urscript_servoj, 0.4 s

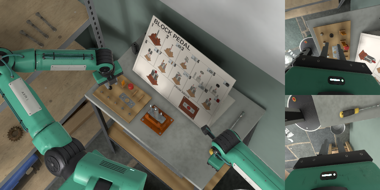R joints 122 41 -110 127 -69 78 -11, 425 -143 203, -1 1 -100, 100 0 -1, 29. L joints -37 106 25 124 93 -71 111, 436 415 82, 0 -1 -100, 94 -34 1, 27. Torso joints 604. Base. Camera -24 -319 1857, 26 31 -91, 66 -75 -7
servoj([2.1254, 0.7221, -1.9184, 2.2184, -1.2065, 1.3534, -0.1893]) # right
rq_move(188) # right
servoj([-0.6539, 1.8419, 0.4370, 2.1582, 1.6265, -1.2472, 1.9390]) # left
rq_move(193) # left
set_torso([0.604])
set_base([0.000, 0.000, 0.0000])

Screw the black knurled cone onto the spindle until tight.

servoj([-0.6668, 1.8074, 0.4061, 2.1321, 1.5902, -1.2300, 1.8984]) # left
